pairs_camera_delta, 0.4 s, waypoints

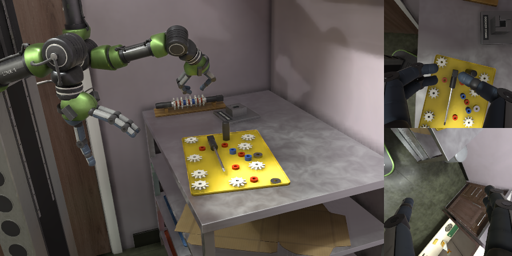R -192 41 899, 61 77 19, 76 -51 -41, 126, tips 0 -75 146, 12 74 147, -12 74 147. L 12 -135 1392, -4 69 72, 97 -16 20, 32, tips 0 25 130, 12 -24 130, -12 -24 130. Base. Camera 1435, -7 -92 -39

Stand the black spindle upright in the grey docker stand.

R: position x=-2 y=+0 z=-1 rotation rx=-0.1 ry=+0.1 rz=-0.1 index index_x=+0 index_y=+0 index_z=+0 middle middle_x=+0 middle_y=+0 middle_z=+0 | L: position x=-2 y=-1 z=-1 rotation rx=-0.1 ry=+0.1 rz=-0.1 grip=+1 thumb thumb_x=+0 thumb_y=+0 thumb_z=+0 index index_x=+0 index_y=-1 index_z=+1 middle middle_x=+0 middle_y=-1 middle_z=+1 | base forward=+26 left=-12 turn_left=-5.5
